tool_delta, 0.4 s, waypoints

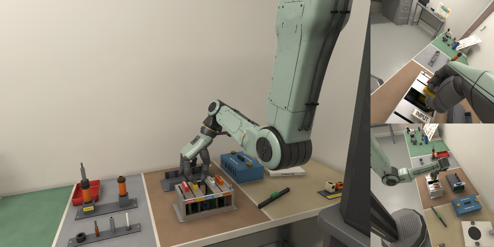R 27 413 762, 8 100 -3, -95 7 -29, 17, tips 20 36 148, 30 72 148, 8 72 148, -13 48 80. Base. Camera 1340, -1 26 97, 100 5 0

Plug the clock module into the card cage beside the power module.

R498496503503501501508t500500500i501508503m500509504r500500500 B500500500
